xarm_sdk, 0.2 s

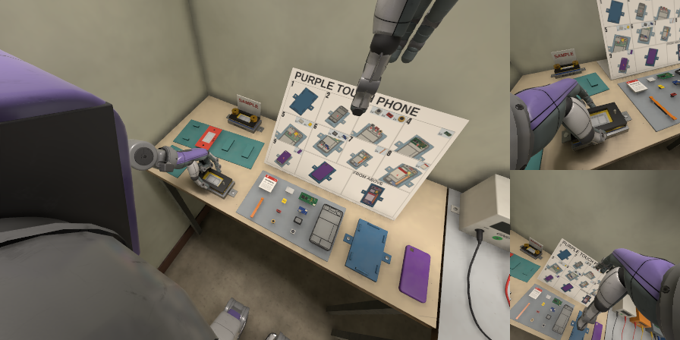R 354 32 458, 0 0 -100, 100 0 0, 96, tips 15 -12 123, 21 106 124, 4 106 125, -13 107 122. L 329 323 37, 1 -46 -89, -100 -1 0, 32, tips 15 -15 124, 15 -78 125, 7 -45 63, -10 -43 56. Base. Head 30 56. Camera 91 35 600, 48 28 -83, 50 -87 0
right.set_servo_cartesian([354.2, 31.6, 457.9, -180.0, 0.1, 90.0])
right.set_gripper_position(850)
right.move_thumb(14.9, -12.1, 123.1)
right.move_index(21.1, 105.7, 124.2)
right.move_middle(3.9, 106.3, 125.3)
right.move_ring(-12.6, 106.7, 121.6)
left.set_servo_cartesian([329.2, 322.5, 37.3, 180.0, -27.6, -89.2])
left.set_gripper_position(282)
left.move_thumb(14.8, -14.6, 124.4)
left.move_index(14.7, -78.0, 125.3)
left.move_middle(6.5, -45.0, 62.7)
left.move_ring(-10.2, -42.8, 55.8)
base.move(0.0, 0.0, 0.0)
head.move(29.9, 56.2)

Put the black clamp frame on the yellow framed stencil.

left.set_servo_cartesian([329.2, 322.4, 34.3, 180.0, -27.5, -89.2])
left.set_gripper_position(147)
left.move_thumb(16.8, -31.6, 122.4)
left.move_index(16.4, -60.9, 122.4)
left.move_middle(6.6, -45.0, 62.6)
left.move_ring(-10.2, -42.5, 55.9)
head.move(29.9, 56.1)
